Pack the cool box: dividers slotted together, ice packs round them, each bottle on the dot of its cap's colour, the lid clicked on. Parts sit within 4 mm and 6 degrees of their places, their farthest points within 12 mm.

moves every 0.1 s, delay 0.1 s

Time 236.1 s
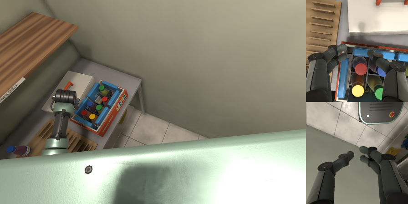C564 R555704271498599515401500490012t500485646i512514647m488514647e563608194 L376677320459590515533500594045t500532645i512470646m488470646e406617231

L459514458i500499500
L461515459499500499500
L460517458498500498500
L461516459497501498500
L461515458497501498500
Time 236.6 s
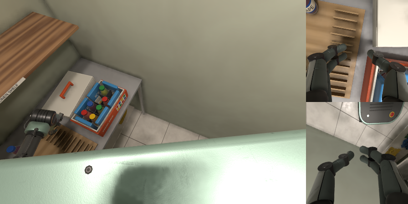C564 R555704271498599515401500490012t500485646i512514647m488514647e563608194 L354685299460591513531500595045t500532645i512469646m488470646e388604217

L462514456497502498500
L464512455497502499500
L465510455497501499500
L465508453498501499500
L466507452498502499500
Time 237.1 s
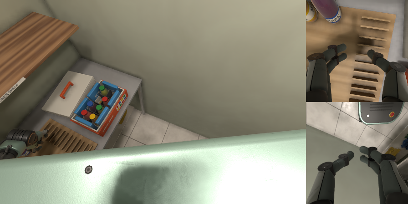C564 R555704271498599515401500490012t500485646i512514647m488514647e563608194 L335692277463593509533504594045t500532645i512469646m488470646e378590210

L466505451498502499500
L466503451498501500500
L465499454498502501500
L462494460499502502500
L459489469501503502500
